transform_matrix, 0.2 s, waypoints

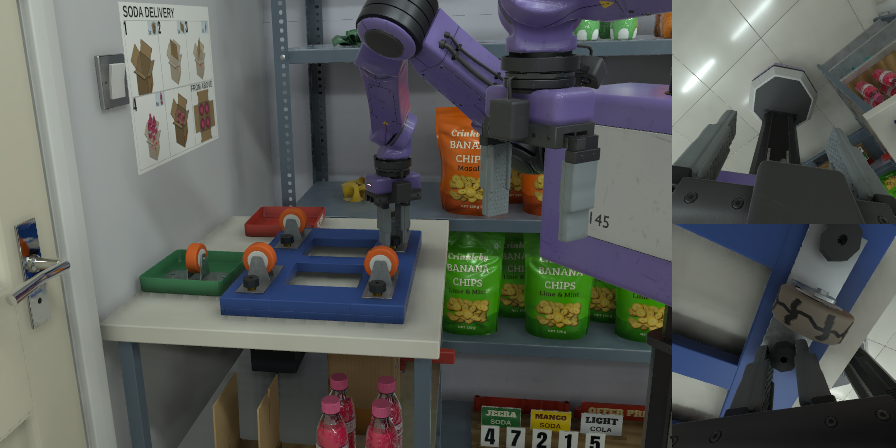R 153 -512 59, 0 0 -100, -99 10 0, 25. L 355 47 265, 0 0 -100, 0 -100 0, 94. Base. Camera 822 514 447, -45 -85 -28, -88 48 -3
right matrix: -0.102 -0.995 0.004 0.153 -0.995 0.102 0.001 -0.512 -0.001 -0.004 -1.000 0.059; gripper: 0.025
left matrix: 1.000 0.001 0.000 0.355 0.001 -1.000 -0.001 0.047 0.000 0.001 -1.000 0.265; gripper: 0.094
base: 0.000 0.000 0.000

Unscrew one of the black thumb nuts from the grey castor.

right matrix: 0.193 -0.981 0.003 0.153 -0.981 -0.193 0.002 -0.512 -0.001 -0.004 -1.000 0.059; gripper: 0.000
left matrix: 1.000 0.001 0.000 0.356 0.001 -1.000 -0.001 0.047 0.000 0.001 -1.000 0.265
